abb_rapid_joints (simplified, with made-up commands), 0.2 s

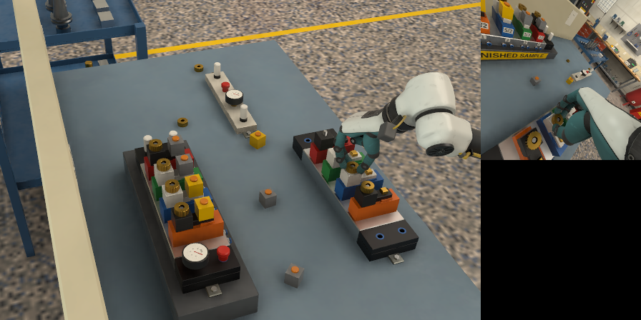R joints 44 1 75 -31 -95 51, 599 -328 113, 0 0 -100, 50 -87 0, 17, tips 15 31 124, 24 63 126, 7 63 125, -10 40 61, -21 39 55. Torso joints 354. Base. Camera 1133 430 858, -28 -72 -64, -94 34 3
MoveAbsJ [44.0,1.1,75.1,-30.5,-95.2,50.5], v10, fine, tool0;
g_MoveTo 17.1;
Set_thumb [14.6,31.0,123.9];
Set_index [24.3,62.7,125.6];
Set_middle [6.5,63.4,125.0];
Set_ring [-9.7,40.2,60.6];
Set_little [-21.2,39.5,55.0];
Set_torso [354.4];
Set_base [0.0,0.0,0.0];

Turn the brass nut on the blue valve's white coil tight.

MoveAbsJ [48.6,-0.5,65.3,-36.9,-99.8,66.5], v200, fine, tool0;
g_MoveTo 1.7;
Set_thumb [16.5,45.0,119.5];
Set_index [22.8,54.8,122.9];
Set_middle [5.8,55.5,121.7];
Set_ring [-9.7,40.3,58.5];
Set_little [-20.2,40.5,53.0];
Set_base [-0.1,0.0,0.0];
